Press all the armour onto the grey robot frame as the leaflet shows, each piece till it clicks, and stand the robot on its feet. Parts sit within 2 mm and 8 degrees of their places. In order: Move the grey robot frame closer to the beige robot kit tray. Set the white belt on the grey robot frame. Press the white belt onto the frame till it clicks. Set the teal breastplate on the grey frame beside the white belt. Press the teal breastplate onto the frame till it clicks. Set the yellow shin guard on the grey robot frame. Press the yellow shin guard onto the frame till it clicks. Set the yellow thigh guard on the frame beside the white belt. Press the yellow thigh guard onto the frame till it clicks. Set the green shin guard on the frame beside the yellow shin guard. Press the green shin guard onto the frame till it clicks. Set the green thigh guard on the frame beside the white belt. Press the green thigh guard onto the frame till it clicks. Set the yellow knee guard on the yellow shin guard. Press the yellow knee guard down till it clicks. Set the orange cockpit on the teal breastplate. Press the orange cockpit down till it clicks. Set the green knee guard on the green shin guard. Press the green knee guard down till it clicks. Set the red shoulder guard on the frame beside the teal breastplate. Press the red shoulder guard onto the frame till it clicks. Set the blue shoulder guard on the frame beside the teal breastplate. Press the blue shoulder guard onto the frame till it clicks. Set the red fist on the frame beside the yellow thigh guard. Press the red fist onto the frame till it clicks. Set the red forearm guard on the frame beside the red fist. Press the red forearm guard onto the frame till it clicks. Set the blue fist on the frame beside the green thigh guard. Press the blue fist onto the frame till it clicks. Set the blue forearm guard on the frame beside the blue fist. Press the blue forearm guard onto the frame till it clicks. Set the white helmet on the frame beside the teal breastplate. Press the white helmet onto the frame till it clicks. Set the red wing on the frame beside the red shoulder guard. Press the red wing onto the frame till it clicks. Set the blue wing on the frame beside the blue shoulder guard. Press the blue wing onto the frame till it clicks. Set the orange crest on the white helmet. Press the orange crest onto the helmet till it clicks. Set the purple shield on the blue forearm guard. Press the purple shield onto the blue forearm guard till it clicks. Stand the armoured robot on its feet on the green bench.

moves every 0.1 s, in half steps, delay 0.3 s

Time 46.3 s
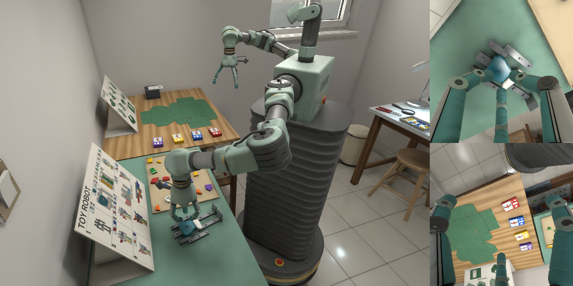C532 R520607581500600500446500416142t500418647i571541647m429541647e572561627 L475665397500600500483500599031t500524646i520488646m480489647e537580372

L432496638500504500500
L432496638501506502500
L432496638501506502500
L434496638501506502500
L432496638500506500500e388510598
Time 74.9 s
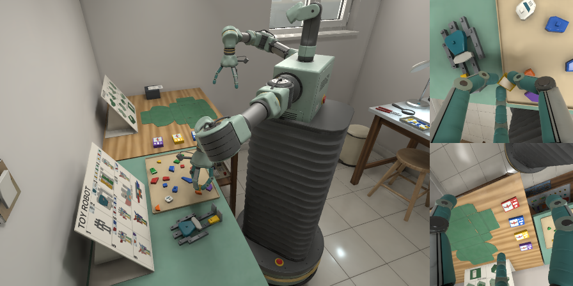C532 R520607581500600500446500416142t500418647i571541647m429541647e572561627 L485664429483593468437514576018t500520646i512494645m486491647e510583384

L525536377501558504500
L519548411501544504500e591490486
L512548448501528502500
hold
hold
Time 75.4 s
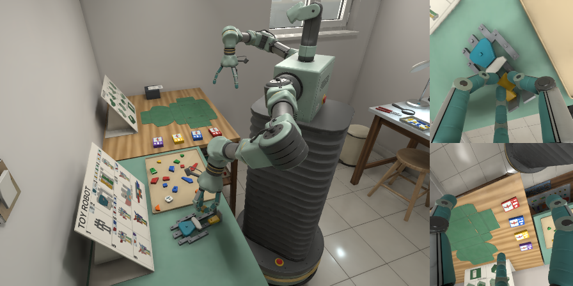C532 R521607581500600500445500416142t500418647i571541647m429541647e572561627 L490667403469593479474513596018t500520646i512494645m486491647e547575370

L502502499500502500500
hold
hold
L502500499498502501500
L500504500496504501500
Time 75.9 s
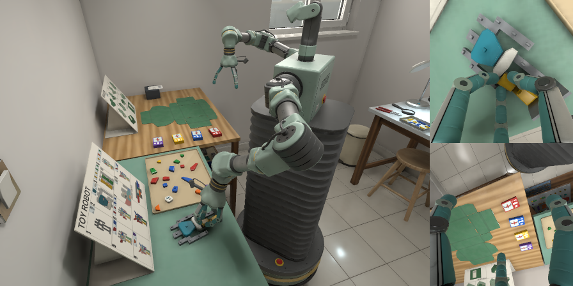C532 R520607581500600500446500416142t500418647i571541647m429541647e572561627 L491674397466593484486512598018t500520646i512494645m486491647e553576369

L500506500
L501506502
L503506501498500501500
L503506501
Le497508499
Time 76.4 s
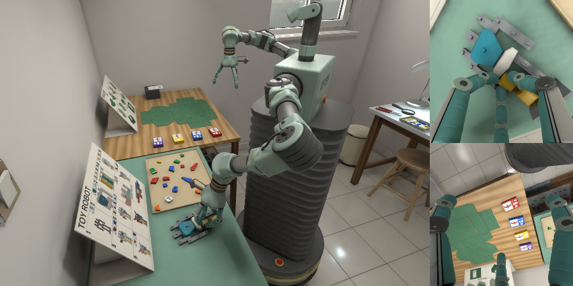C532 R520607581500600500445500416142t500418647i571541647m429541647e572561627 L491674396466593483488513598018t500520646i512494645m486491647e552576369

hold
hold
hold
hold
Lt500498499m501502499
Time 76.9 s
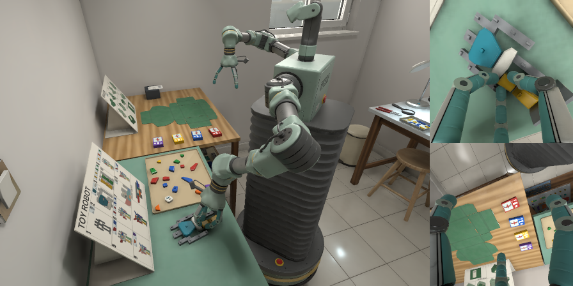C532 R520607581500600500446500416142t500418647i571541647m429541647e572560627 L491676397466592482488514598018t500520646i512494645m485491647e551578369

Lt500499500m501500500
Lt500502500i501499500m499499500
Lt500503500i503498500m498499500
hold
Li502499500
L503494501t500499500i503498501m497499500
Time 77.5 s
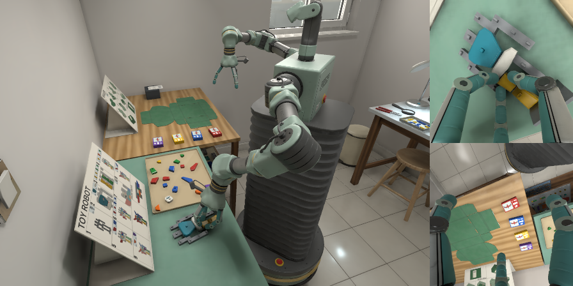C532 R520607581500600500445500416142t500418647i571541647m429541647e572560627 L491676397466592482488514598019t500520647i512493645m485490647e551578369

L503490501
L504484500i503498502
L504480500
L504480500i502499501
hold
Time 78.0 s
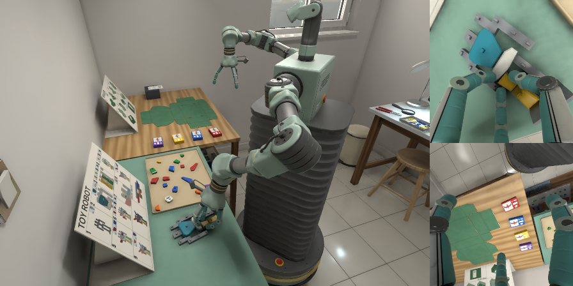C532 R520607581500600500445500416142t500418647i571541647m429541647e572560627 L491676397466592482488514598025t500522647i516491645m482489647e552578369

L502490499i501499500
hold
hold
hold
L502498499503500492500t500496500i496502500m504503500
